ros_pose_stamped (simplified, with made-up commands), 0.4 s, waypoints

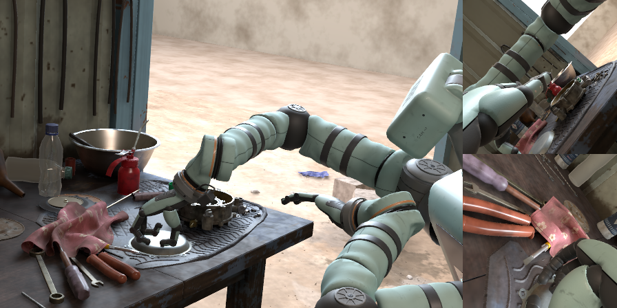R 687 -230 22, 0 0 -100, 96 -29 0, 8, tips 14 24 89, 15 53 90, 5 37 61. L 426 -151 88, 32 -50 -81, -43 69 -59, 19, tips 58 -74 73, 26 -102 96, 4 -110 101. Camera 803 1079 545, -18 -95 -25, -98 16 9
right_pose: {position: {x: 0.6867, y: -0.2298, z: 0.0224}, orientation: {x: -0.804, y: -0.595, z: 0.001, w: 0.000}}
right_gripper: {position: 0.0081}
right_thumb: {thumb_x: 0.0145, thumb_y: 0.0241, thumb_z: 0.0892}
right_index: {index_x: 0.0151, index_y: 0.0530, index_z: 0.0901}
right_middle: {middle_x: 0.0050, middle_y: 0.0367, middle_z: 0.0612}
left_pose: {position: {x: 0.4263, y: -0.1515, z: 0.0880}, orientation: {x: -0.261, y: 0.915, z: -0.296, w: 0.088}}
left_gripper: {position: 0.0195}
left_thumb: {thumb_x: 0.0579, thumb_y: -0.0739, thumb_z: 0.0728}
left_index: {index_x: 0.0260, index_y: -0.1022, index_z: 0.0961}
left_middle: {middle_x: 0.0044, middle_y: -0.1098, middle_z: 0.1014}

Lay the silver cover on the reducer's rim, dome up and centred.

right_pose: {position: {x: 0.6873, y: -0.2293, z: 0.0198}, orientation: {x: -0.805, y: -0.593, z: 0.001, w: 0.002}}
right_gripper: {position: 0.0112}
right_thumb: {thumb_x: 0.0149, thumb_y: 0.0226, thumb_z: 0.0904}
right_index: {index_x: 0.0146, index_y: 0.0563, index_z: 0.0912}
right_middle: {middle_x: 0.0049, middle_y: 0.0368, middle_z: 0.0632}
left_pose: {position: {x: 0.4262, y: -0.1516, z: 0.0880}, orientation: {x: -0.261, y: 0.915, z: -0.296, w: 0.088}}
left_gripper: {position: 0.0192}
left_thumb: {thumb_x: 0.0579, thumb_y: -0.0740, thumb_z: 0.0728}
left_index: {index_x: 0.0259, index_y: -0.1019, index_z: 0.0967}
left_middle: {middle_x: 0.0043, middle_y: -0.1089, middle_z: 0.1019}
